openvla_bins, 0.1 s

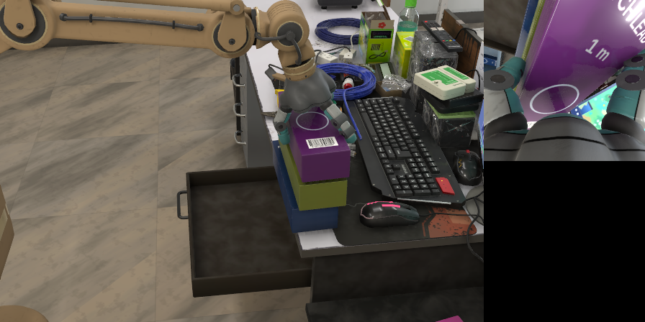R 147 -73 1153, 32 75 58, 94 -34 -7, 133, tips 0 -67 120, 80 46 112, -75 43 115. Camera 886, -2 -83 -56

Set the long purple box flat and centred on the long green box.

128 130 129 128 128 128 246 128 128 128 128 128 128 128 128 128
